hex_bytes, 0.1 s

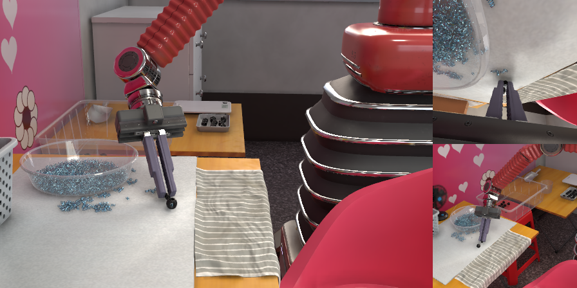R -86 380 900, 27 67 -69, 94 -1 35, 8. Camera 504, 0 31 95, 100 -1 0

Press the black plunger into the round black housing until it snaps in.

800800800800800800FF5
